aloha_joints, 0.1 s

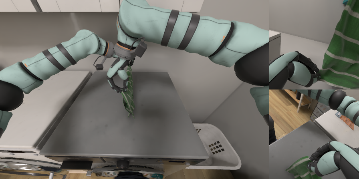R joints 126 38 -75 79 154 -99 13, 488 41 252, -11 -31 -94, -4 95 -31, 0, tips 14 36 102, 18 47 104, 3 46 104. L joints 103 51 -60 77 122 -53 -36, 689 30 253, 50 -24 -83, -3 95 -30, 0, tips 13 -36 103, 18 -48 104, 3 -47 104. Torso joints 120. Base. Head 0 24. Camera 247 0 468, 75 0 -66, 0 -100 0
[1.797, 0.898, -1.039, 1.336, 2.121, -0.925, -0.631, 0.00, 0.013, -0.036, 0.103, 0.018, -0.048, 0.104, 0.003, -0.047, 0.104, 2.205, 0.658, -1.315, 1.380, 2.686, -1.733, 0.219, 0.00, 0.014, 0.036, 0.102, 0.018, 0.047, 0.104, 0.003, 0.046, 0.104, 0.120, 0.000, 0.000, 0.000, 0.001, 0.420]

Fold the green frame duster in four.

[1.759, 0.948, -1.034, 1.360, 2.165, -0.920, -0.684, 0.00, 0.013, -0.037, 0.102, 0.017, -0.045, 0.104, 0.003, -0.047, 0.104, 2.205, 0.592, -1.322, 1.341, 2.648, -1.709, 0.221, 0.00, 0.015, 0.046, 0.098, 0.017, 0.040, 0.101, 0.004, 0.045, 0.103, 0.120, 0.000, 0.000, 0.000, 0.004, 0.419]
